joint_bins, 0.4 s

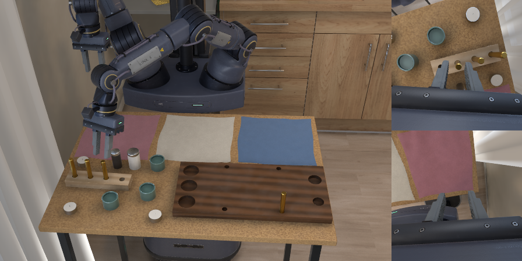R joints -15 -15 -7 121 -24 73 20, 291 -265 237, 9 0 -100, -10 -100 0, 40. L joints -36 68 8 49 -33 60 30, 590 -183 131, 31 -12 -94, -37 -93 0, 28. Torso joints 571. Base. Camera 1626 215 1026, -79 -9 -61, -9 100 -3

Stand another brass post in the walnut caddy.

128 128 128 128 128 128 128 92 128 134 127 128 127 122 129 66 128 128 128 128
